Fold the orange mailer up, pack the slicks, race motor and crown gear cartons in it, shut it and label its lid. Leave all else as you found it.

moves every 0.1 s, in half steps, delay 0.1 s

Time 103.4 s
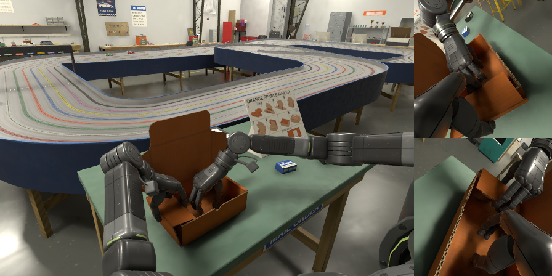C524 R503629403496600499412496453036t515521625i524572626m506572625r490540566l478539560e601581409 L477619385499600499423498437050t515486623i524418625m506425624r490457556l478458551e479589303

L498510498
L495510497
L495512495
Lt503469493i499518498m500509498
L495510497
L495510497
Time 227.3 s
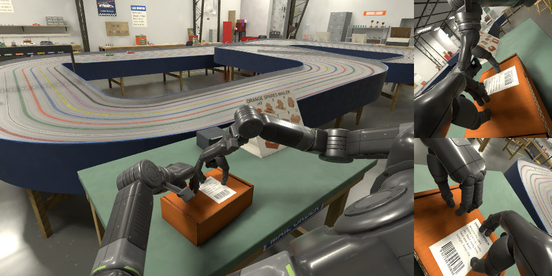C524 R508610411505600498406506534051t515514624i524581625m506580625r490540566l479539560e602584420 L491609395518592534455538419011t515465624i524440625m506439625r490460566l478461559e476586285

R534514467m501500501
R536512466i500497501
R536512466i500496501e521510502
R534512467m500499501e519508502
R534514467i500496500
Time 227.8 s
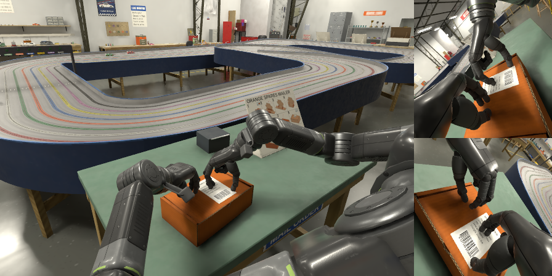C524 R517610403504600499406505534051t515514624i524581626m507580626r490540566l479539560e607587420 L491609395518592534455538419010t515465624i524440625m506439625r490460566l478461559e476586285

R534514467i500496499
R536514466i500496499
R534510467m500498500
R524496477i500501500
R512478489i500502500
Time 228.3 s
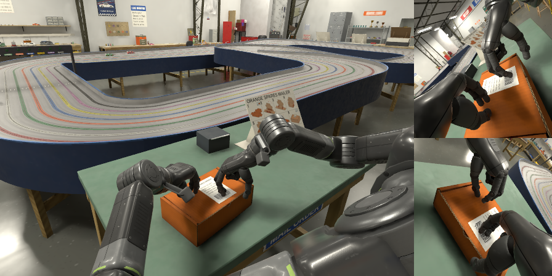C524 R524610396506600498406506534049t515514624i524577625m506579625r490540566l479539560e611589420 L491609395518592534455538419010t515465624i524440625m506439625r490460566l478461559e476586285

R498452502
R493440507m500501500
R493458507
R497482505
hold
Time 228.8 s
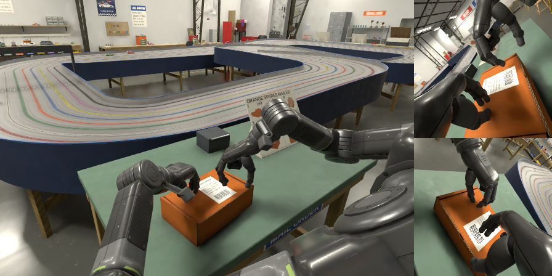C524 R523601396507600498406507534050t515514624i524579625m506579625r490540566l479539560e607585422 L491609395518592534455538419010t515465624i524440625m506439625r490460566l478461559e476586285

hold
hold
R504462511500498500500t500495500i500505500m500505500 L500500498t496532501i500493500m500493500
R513428524500496502500 L499472494t496540499i500487500m500488500
R525432546502484508500 L488450478494494501500t498543497i500483501m500483500
R540466561501472514500 L479440457493488503500t501532494i500482500m500483500
